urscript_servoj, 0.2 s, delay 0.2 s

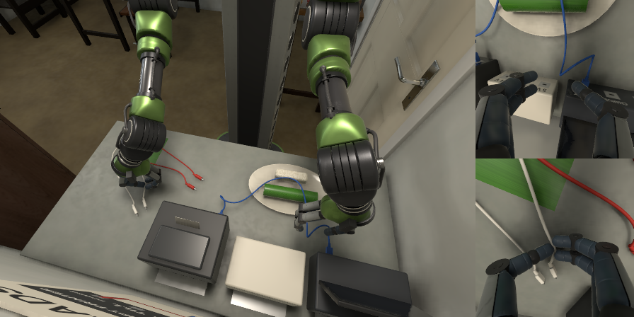R joints -21 13 55 -44 -64 -86, 520 -122 15, 0 0 -100, -59 81 0, 0, tips 0 -10 131, 12 5 132, -12 6 132. L joints 17 5 85 -27 -83 -94, 486 365 113, 10 -20 -97, -16 96 -22, 51, tips 0 35 146, 12 -34 147, -12 -34 147. Torso joints 815. Base. Camera 701 259 635, -51 -21 -83, -39 92 0
servoj([-0.3748, 0.2307, 0.9596, -0.7622, -1.1222, -1.5065]) # right
rq_move(255) # right
set_thumb([0.000, -0.010, 0.131]) # right
set_index([0.012, 0.005, 0.132]) # right
set_middle([-0.012, 0.006, 0.132]) # right
servoj([0.2964, 0.0837, 1.4806, -0.4726, -1.4505, -1.6472]) # left
rq_move(151) # left
set_thumb([0.000, 0.035, 0.146]) # left
set_index([0.012, -0.034, 0.147]) # left
set_middle([-0.012, -0.034, 0.147]) # left
set_torso([0.815])
set_base([0.000, 0.000, 0.0000])

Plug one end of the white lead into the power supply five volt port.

servoj([-0.3748, 0.2227, 0.9857, -0.7560, -1.1354, -1.5204]) # right
set_thumb([0.000, 0.000, 0.125]) # right
set_index([0.012, -0.001, 0.128]) # right
set_middle([-0.012, 0.001, 0.128]) # right
servoj([0.1453, 0.0269, 1.5780, -0.2002, -1.6733, -1.2351]) # left
rq_move(150) # left
set_base([0.000, 0.000, -0.0003])
